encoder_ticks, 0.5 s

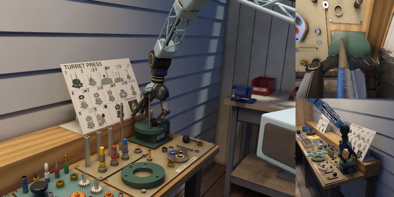R joints -6 61 -10 73 15 43 -33, 895 15 109, 6 4 -100, 92 40 7, 22, tips 0 -24 176, 30 105 172, 0 21 178, -30 106 172. Torso joints 696. Camera -99 604 488, 85 -47 -24, -48 -88 2
1980,2743,1937,2882,2223,2542,1673,22,0,-24,176,30,105,172,0,21,178,-30,106,172,696

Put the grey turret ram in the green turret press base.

1978,2718,1934,2887,2218,2562,1678,40,0,-33,175,30,119,161,0,30,178,-30,119,161,696
